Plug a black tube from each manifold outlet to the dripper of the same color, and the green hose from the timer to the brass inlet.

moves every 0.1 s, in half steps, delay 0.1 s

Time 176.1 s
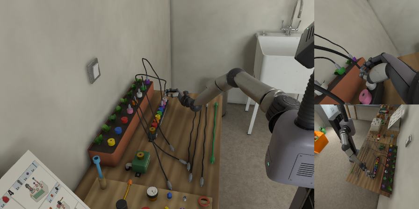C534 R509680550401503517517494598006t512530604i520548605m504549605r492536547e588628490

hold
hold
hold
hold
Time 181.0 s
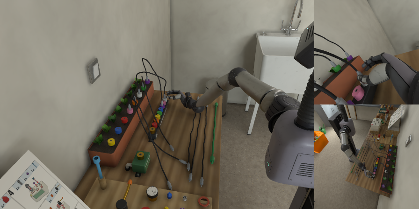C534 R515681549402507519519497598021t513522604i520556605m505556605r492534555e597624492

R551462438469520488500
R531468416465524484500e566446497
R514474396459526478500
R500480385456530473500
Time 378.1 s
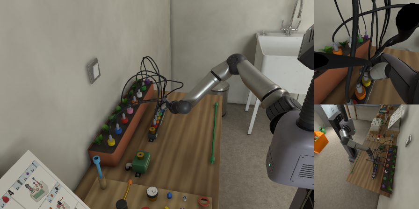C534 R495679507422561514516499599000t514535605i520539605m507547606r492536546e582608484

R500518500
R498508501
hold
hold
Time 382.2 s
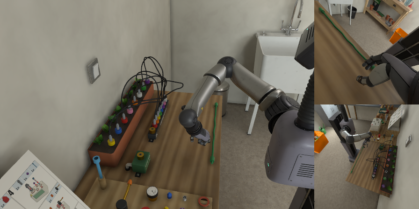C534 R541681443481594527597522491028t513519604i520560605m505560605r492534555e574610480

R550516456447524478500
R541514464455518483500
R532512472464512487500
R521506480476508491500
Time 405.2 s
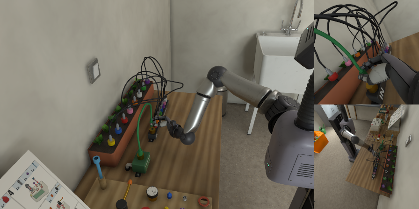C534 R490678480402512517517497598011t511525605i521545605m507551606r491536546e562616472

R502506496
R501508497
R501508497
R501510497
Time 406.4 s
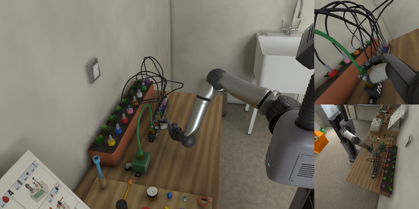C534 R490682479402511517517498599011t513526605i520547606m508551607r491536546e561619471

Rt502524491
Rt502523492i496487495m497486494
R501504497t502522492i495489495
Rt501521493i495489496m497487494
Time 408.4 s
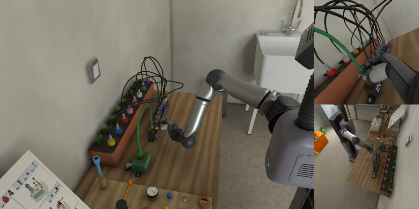C534 R490682479402511517517498599011t513527605i521549607m507552607r491536546e560619471

hold
R495498508t501516494i497488495m498487494r500500501
R492494519500500496500t500509497i498495497m498493496r501499503
R492486519497496476500t500499499i500506499m499503498r501499504
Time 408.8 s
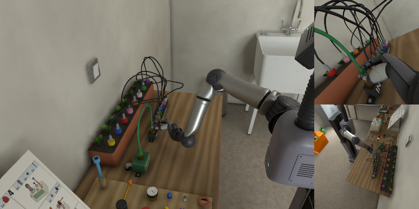C534 R490682480402512516516498599011t513525605i521547606m507551606r491536548e561618471

R493478516494492455500t500495500i500512500m500509499r501498506
R493472511492488437500t500496500i500514500m500510500r500498506
R494470506493486430500t500497499i499508499m499507500r500499505e542402496
R496470505493484427500i499502500m499507501
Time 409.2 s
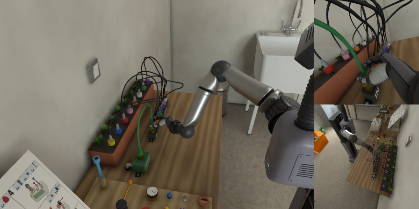C534 R489680482409541510510498599026t512518605i520560605m505554604r492533555e567606473

R493470504493484430500m499508501
R494476501493488450500t500501500m500508501
hold
Rm502508502
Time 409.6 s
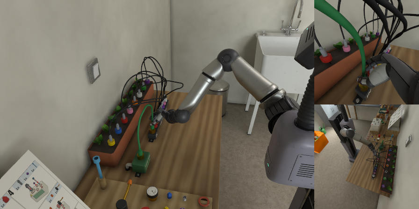C534 R488677482426567502503500600028t512518604i520559606m504558604r492533556e570596469

Rm502507502
R501496502502500499500
Rm502506501
R502494499t500504501i500494500m502498501
R506494494502496499500t500504500m501496500
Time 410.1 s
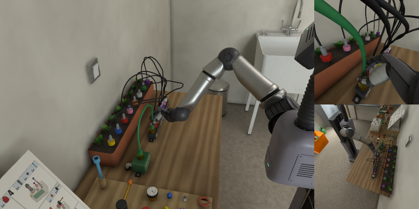C534 R489677482426568502503500600026t512519604i520558606m505559606r492533556e570595469

R507494489503492498500t500505500i500493500m501495500
R507496489t500505500i500493500m500494500
Ri500493500m500494500
R503498493t500505500i500493500m500494500
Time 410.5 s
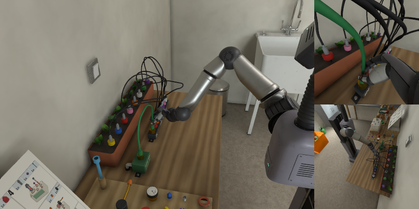C534 R489677480427568500500499600013t513525605i520549606m505551606r492533556e571594469

Rt500505500i500493500m500494500
Rt500506500i500493499m500494500
Rt500506499i500493498m500494499
Rt500507499m500499499
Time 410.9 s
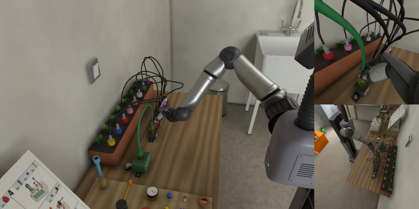C534 R490677480427568500499499600004t513528605i521543606m506546606r492533556e571594469

Rt500508498m499496498r500500499
Rt500511497i497494498m499494497r500500498
Rr500500497
R499502498t500510497
R496508498r500500498
R495514496r500500498
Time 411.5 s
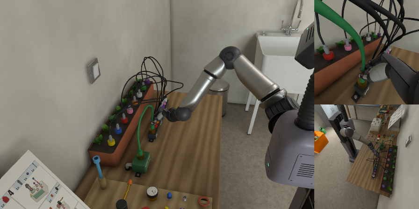C534 R490677480427568500499499600004t512528605i520543606m505546606r492533553e571594469

R495520496t501511497r500500498
R498520497r500501498
hold
R498518497
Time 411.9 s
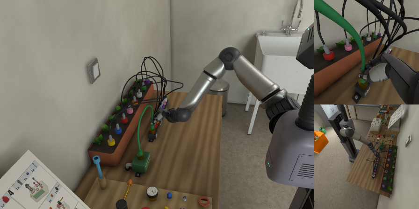C534 R489677480426568501499498600004t512528605i520543606m506546606r492534550e570595469

hold
Rt501512497m499493497
Rt501513496i498493497m499492496
Rt501514495r500501499
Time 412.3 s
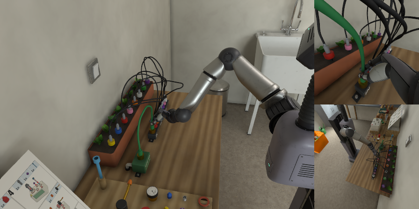C534 R489678480426568501499498600004t513529605i520543606m505547606r492534550e570596469

R497518499t501515495i498492497m500491496
R497522499t501515495m500490496
R496526498t501516494i497491496m499489495r499501499
R496528498t500517494r499501498
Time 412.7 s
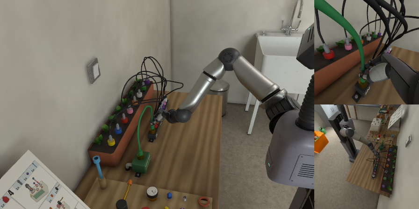C534 R489678480426568501499498600003t514529605i521543606m506547607r492536549e569596469

R496528498
R496528498r500500499
R496522498
R498512497
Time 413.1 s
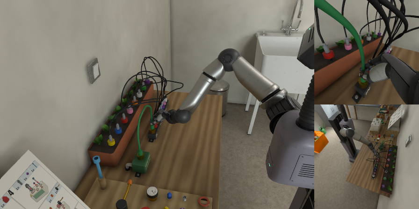C534 R489678480426567501500498600002t514530604i520542605m506548606r491536547e569597469

R498510497
hold
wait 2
R498516497
R497522495
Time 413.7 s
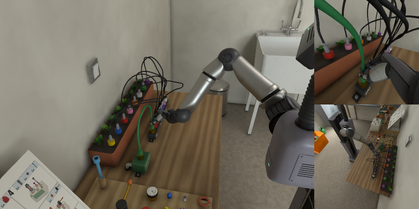C534 R489678480427568501499498600002t514530604i520542605m505548607r491536547e569596469

R496528493
R496532493
R494532494
hold
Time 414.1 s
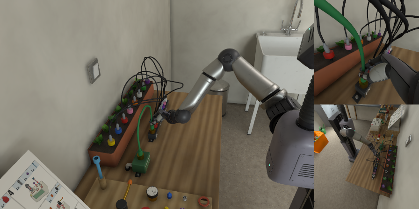C534 R489678480426567501500498600002t514530604i520542605m506548607r491536547e568597469

hold
R495524499
R497524499
hold
R498524497
R498522497
R498514497
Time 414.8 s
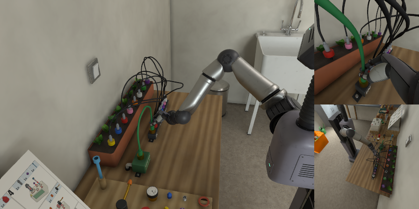C534 R489679480426567501499498600002t514530604i520542605m506548606r491536547e568597469

R498506497
hold
R498506497
hold
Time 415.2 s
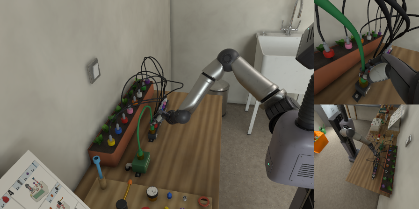C534 R489679480427568501499498600002t514530604i520542605m505548607r491536547e569596469

hold
R495500508i498492497m499489495
R495496515t500510497i499498499m500494497r500499501
R495494515t499498499i500509500m500505498r500499504
R498492513t499490500i501514500m500512499r501497506
R507488508500500500500t500490500i500517500m500513500r500499507
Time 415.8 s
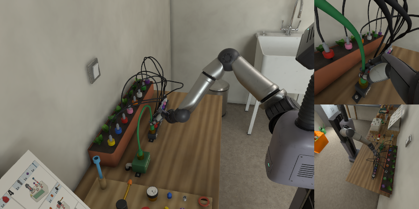C534 R488679481427568500499499600008t512527605i520546605m506549605r491535550e570596469

R519484505t500492499i500511500m500510500
R546482503500500504500t500496500m500508500r500500502
R571486497500502512500t500499500m500508501
R584492466502504522500
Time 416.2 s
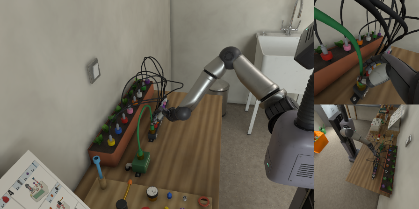C534 R492676482426568500499499600029t512518604i520559605m505559604r491534555e575594472

R583496424502506531500t500501500m500500501
R554496381504508535500m500497500
R523496356504510535500
R500498353505510532500
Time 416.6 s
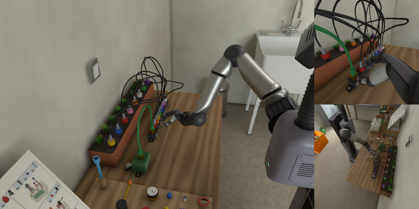C534 R504675470416555504503497600029t513519604i520560605m505561605r492534555e572596472

R490502363505510527500
R492502390504508523500
R494500417503506517500
R498500450502504511500
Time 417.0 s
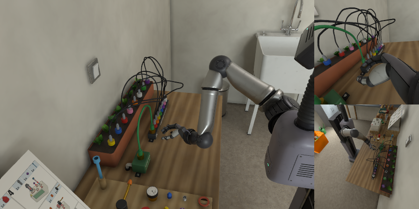C534 R502675449409541510509495599028t513519604i520560605m505560605r492534555e557603460

R498498473
hold
hold
R500500500
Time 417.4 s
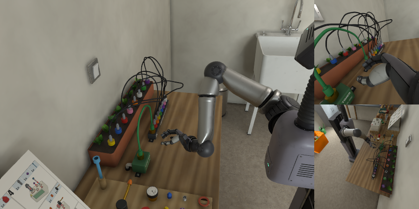C534 R502675444408538512511495599028t513519604i520560605m505560605r492534555e555604458

hold
R501494495499502498500t500491500i500509500m500509500
R505484485499504494500t500483500i500517500m500517500
R507470473498506489500t500476500i500524500m500524500
R510456462498508485500t500478499i500519500m500521500
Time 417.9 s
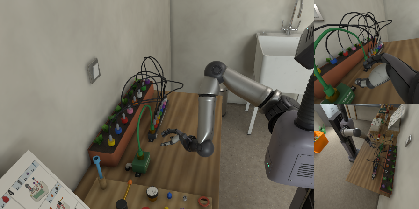C534 R502673443410541513512496599061t512503605i520577606m505577606r492534555e556603458

R512450453499508482500
R513448452499510482500i500505499
R512454458500508484500e507462473
R508464467499506487500e506464471
